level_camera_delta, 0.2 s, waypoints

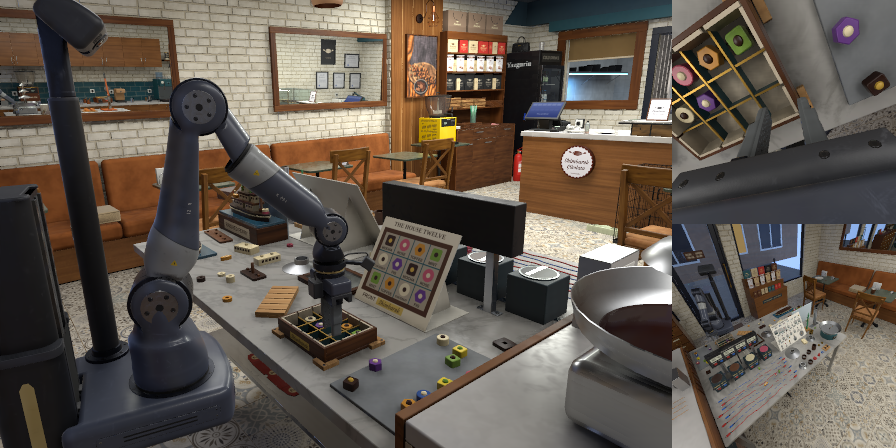R -24 482 936, 0 100 0, 45 0 -90, 33. Base. Camera 561, -1 26 97, 100 3 0

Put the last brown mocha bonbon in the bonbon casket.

R524502419499468500500 B500499500
